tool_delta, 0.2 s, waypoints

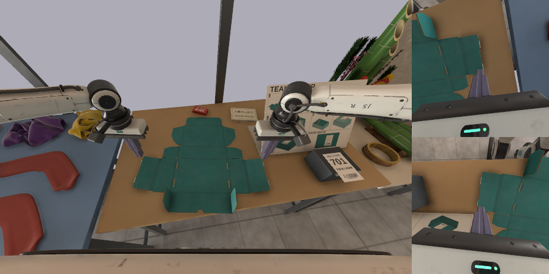R 227 453 288, 3 100 -1, -100 3 2, 0. L -261 453 297, -3 100 0, -100 -3 2, 0. Base. Head 0 50. Camera 538, 0 77 64, 100 0 0

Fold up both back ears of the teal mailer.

R462526501500499500500 L463474501500500500500 B500500500 E501500
